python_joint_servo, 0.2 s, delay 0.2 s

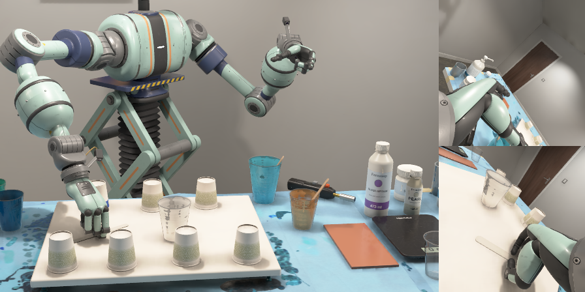R joints -51 108 11 79 102 -16 14, 511 -637 794, -1 0 -100, 97 -24 -1, 3, tips 18 33 107, 19 57 108, 6 43 70, -10 40 62. L joints 43 20 -14 114 55 -67 83, 593 60 1118, 11 -98 -19, -99 -13 11, 72, tips 15 12 123, 15 -106 124, 6 -43 74, -10 -40 66. Torso joints 341. Camera 1502 -1461 1418, -58 75 -30, 79 62 1
right.servo_j([-0.889, 1.877, 0.186, 1.377, 1.782, -0.280, 0.246])
right.gripper.move(0.003)
right.move_thumb(0.018, 0.033, 0.107)
right.move_index(0.019, 0.057, 0.108)
right.move_middle(0.006, 0.043, 0.070)
right.move_ring(-0.010, 0.040, 0.062)
left.servo_j([0.742, 0.357, -0.247, 1.986, 0.957, -1.175, 1.447])
left.gripper.move(0.072)
left.move_thumb(0.015, 0.012, 0.123)
left.move_index(0.015, -0.106, 0.124)
left.move_middle(0.006, -0.043, 0.074)
left.move_ring(-0.010, -0.040, 0.066)
torso.move(0.341)

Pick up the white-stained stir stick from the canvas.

right.servo_j([-0.887, 1.876, 0.189, 1.376, 1.785, -0.286, 0.242])
right.gripper.move(0.001)
right.move_thumb(0.018, 0.037, 0.105)
right.move_index(0.019, 0.053, 0.107)
right.move_middle(0.006, 0.044, 0.065)
right.move_ring(-0.010, 0.041, 0.059)
left.servo_j([0.750, 0.343, -0.268, 1.989, 0.931, -1.191, 1.469])
left.gripper.move(0.064)
left.move_thumb(0.015, 0.005, 0.125)
left.move_index(0.015, -0.100, 0.126)
